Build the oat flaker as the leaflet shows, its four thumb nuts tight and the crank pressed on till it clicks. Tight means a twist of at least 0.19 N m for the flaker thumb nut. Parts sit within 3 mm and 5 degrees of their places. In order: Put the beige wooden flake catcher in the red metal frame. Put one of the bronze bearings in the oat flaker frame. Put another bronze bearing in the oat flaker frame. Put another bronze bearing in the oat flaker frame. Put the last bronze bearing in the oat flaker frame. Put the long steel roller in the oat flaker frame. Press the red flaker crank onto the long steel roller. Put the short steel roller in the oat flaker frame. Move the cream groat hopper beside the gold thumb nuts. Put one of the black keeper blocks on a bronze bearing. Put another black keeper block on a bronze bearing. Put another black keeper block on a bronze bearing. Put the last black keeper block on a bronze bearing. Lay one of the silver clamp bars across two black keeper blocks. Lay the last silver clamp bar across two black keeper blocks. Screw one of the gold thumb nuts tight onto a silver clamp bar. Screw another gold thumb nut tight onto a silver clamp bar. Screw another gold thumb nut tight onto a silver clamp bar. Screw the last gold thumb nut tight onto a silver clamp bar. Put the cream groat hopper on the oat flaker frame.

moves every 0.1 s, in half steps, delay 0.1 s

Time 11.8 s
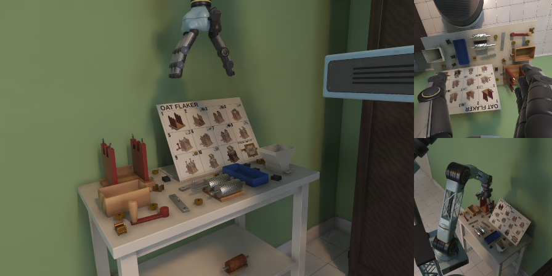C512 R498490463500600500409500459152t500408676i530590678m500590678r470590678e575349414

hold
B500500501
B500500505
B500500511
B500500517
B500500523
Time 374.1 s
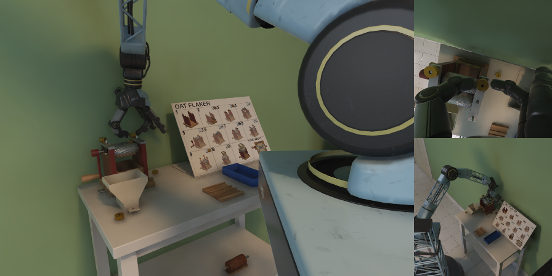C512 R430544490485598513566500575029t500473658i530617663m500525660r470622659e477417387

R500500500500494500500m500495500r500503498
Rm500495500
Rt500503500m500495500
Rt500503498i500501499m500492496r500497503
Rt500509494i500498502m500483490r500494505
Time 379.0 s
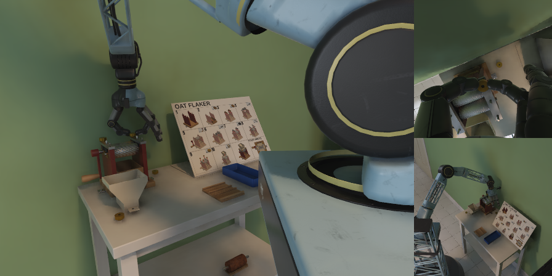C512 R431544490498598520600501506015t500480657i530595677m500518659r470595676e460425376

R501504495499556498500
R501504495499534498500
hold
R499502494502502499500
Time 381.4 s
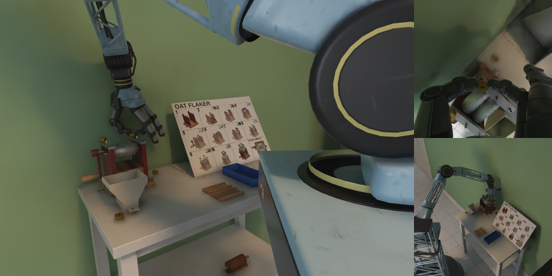C512 R432543490504598520598501479017t500479657i530595677m500519660r470595676e456429374

R500504496500434500500m500500499
R500500496501422502500t500497500m500503499
R500500496501422502500t500494500i500515492m500505499r500514492
R501500497500422500500t500494501i500520488m500506500r500519489
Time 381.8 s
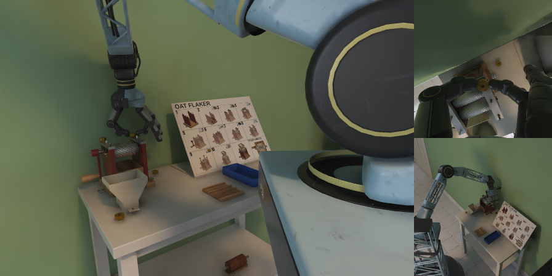C512 R431544490492598520594501533023t500476657i530597675m500522659r470597675e467420379

R500498500499420498500t500494501i500521487m500503501r500523485
R497498502498432501500t500498501i500516489r500517488
R497498502498460501500t500501500i500511491r500511491
R497498499500480500500t500506500i500507494m500497500r500507494
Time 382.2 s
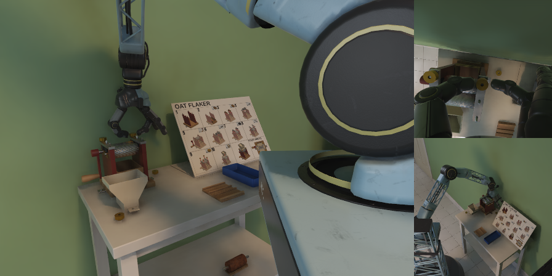C512 R431544490485598514570500572031t500471658i530619662m500526660r470620661e477417387

R499498498500488500500t500506500i500504496m500495500r500504497
Rm500495500
R503500501498498501500t500503500m500495500
Rt500498500m500495500
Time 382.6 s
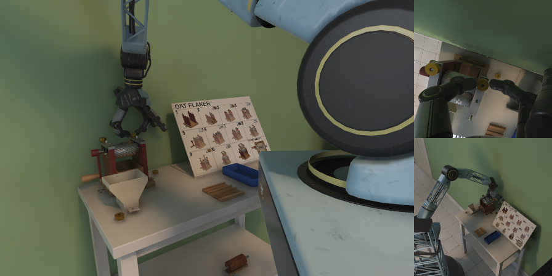C512 R431544490484598513564500577021t500477658i530624657m500521660r470625656e478417388

Rt500500499m500496498r500499501
Rt500507495i500496504m500486492r500496503
Rt500515492i500493506m500478486r500493506
Rt500516491m500476484r500492507
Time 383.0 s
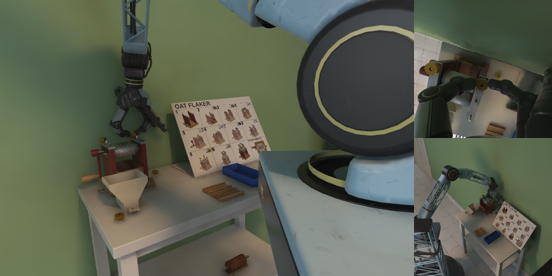C512 R431544490484598513564501577018t500477657i530623658m500518659r470622659e478417388

R499498498500504500500t500517492i500492506m500475485r500492506
R500498500500510500500i500492506r500492506
R502498499500526500500i500492506r500492506
R502500499502546499500i500492505r500492505
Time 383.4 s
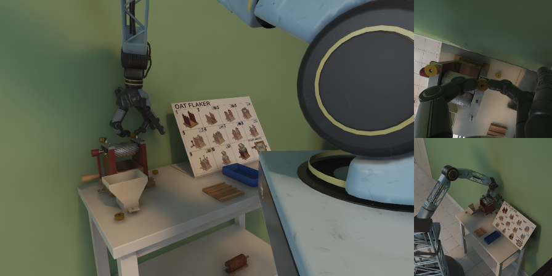C512 R431544490484598513569501573016t500479657i530613666m500518659r470613667e477417387

R500500500499556498500i500492505m500474484r500492505
R500500500499558498500i500492505r500496502
R501502502497558499500i500492505m500473483r500495503
R502502499495558499500i500493504r500495503
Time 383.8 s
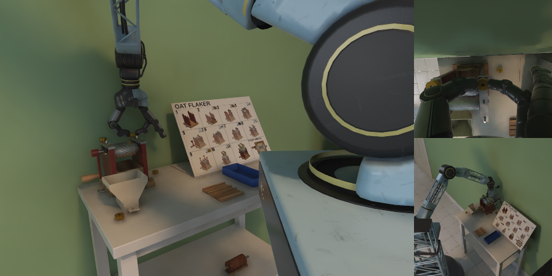C512 R431544490492598520594501534016t500479657i530603673m500519660r470605672e468420379

R500502500496544498500
R500502500499528498500
R500502500500520500500
R500502500499518498500i500498501m500473484
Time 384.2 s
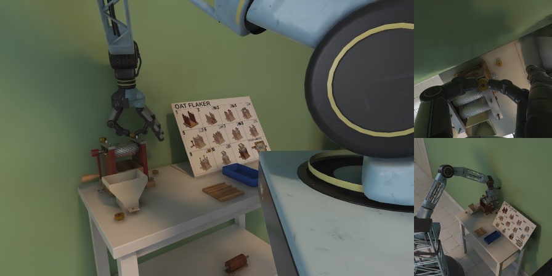C512 R431544490497598520600501509016t500479657i530599675m500519660r470600674e462424376

R500502500499518498500
R500502500500520500500
R502502499500534500500
R500502500499546498500
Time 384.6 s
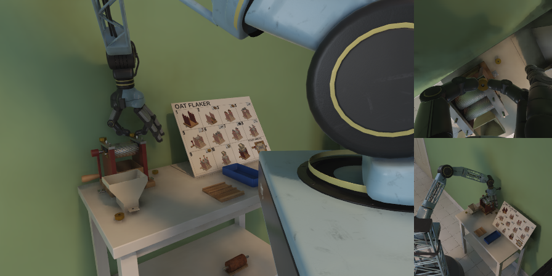C512 R431544490500598520600501494016t500479657i530597676m500518660r470600674e459427375

R500502500501534497500
hold
R500502500500502500500
hold
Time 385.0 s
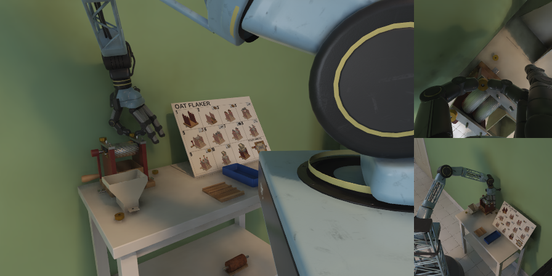C512 R432544490505598520597501475016t500479657i530597676m500519660r470600674e455430373

Rt500512494m500478488
R500502500500498500500t500505498m500491496
R500502500500494500500t500499500m500499500
R500502500500492500500m500499500
R500502500500488500500t500499500m500500499
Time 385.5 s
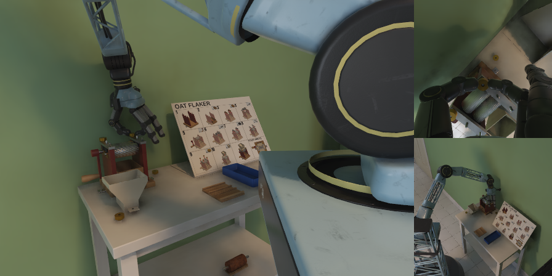C512 R432544490504598520597501477019t500478657i530597676m500520660r470600674e456429374

R500502500500464500500m500500499
R498502501500436500500t500498500m500502500
R500500500500424500500t500495500i500508496m500505500r500507496
R500498500501422502500t500494500i500516491m500505500r500514491
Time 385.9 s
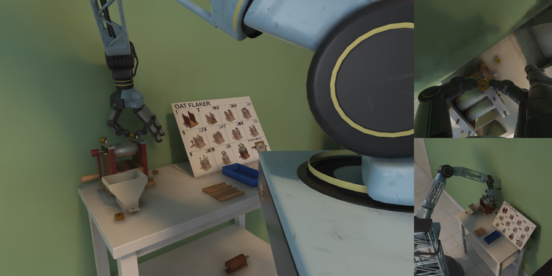C512 R431544490496598520598500518024t500476657i530598675m500522660r470601674e464423378

R499498498501422502500t500494501i500520487r500518488
R500496500497420499500t500498501i500516488m500501500r500516488
R498500501497432499500t500500501i500512490r500510492
R497498502498458501500t500502500i500509493r500506495
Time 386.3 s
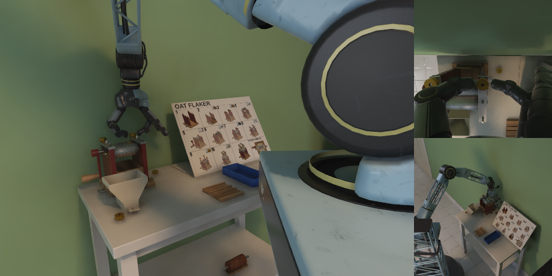C512 R431544490486598515573500568031t500471658i530619662m500526660r470619662e476417386

R497498499500478500500t500505500i500506495m500498500r500505495
R499498498499488498500t500505500m500495500
R501500502499494498500
Rt500503500m500495500
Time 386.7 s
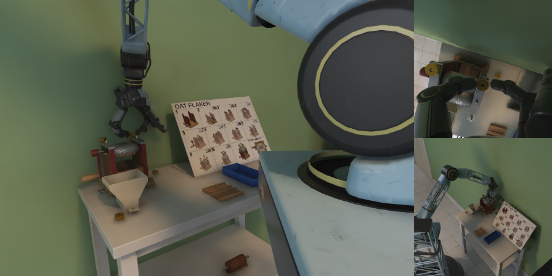C512 R431544490484598513564500577024t500475658i530624657m500523660r470620661e478417388

R502500499t500498500m500495500
R502500499498500501500m500499500
Rt500504497i500498502m500493496r500504496
Rt500511494i500493506m500483490r500501499
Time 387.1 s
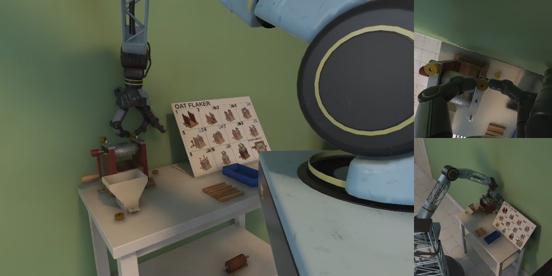C512 R431544490484598513564501577022t500474658i530625657m500520660r470619662e478417388

Rt500517491m500475485r500497502
R499498498500504500500t500514493i500492506m500479488r500494504
R501498497500516500500t500515493i500492506m500477487r500494504
R502498499500536500500t500514493i500492506m500477486r500497502
